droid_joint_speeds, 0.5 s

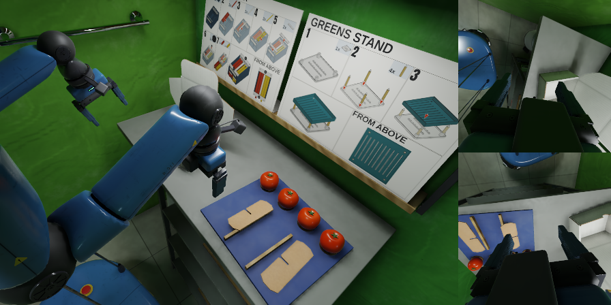R joints 2 -7 121 6 -107 -172, 404 -204 161, 13 9 -99, 13 99 11, 94. L joints -6 -15 127 -2 -92 87, 407 191 165, 34 0 -94, 93 -14 34, 94. Torso joints 787. Base. Camera 98 -485 631, 60 42 -68, 62 -78 7

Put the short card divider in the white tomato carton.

[0.00, -0.01, 0.02, 0.00, 0.00, 0.00, 0.00, 0.00, -0.01, 0.01, 0.00, 0.00, 0.00, 0.00, 0.000, 0.114, 0.052, -0.132]
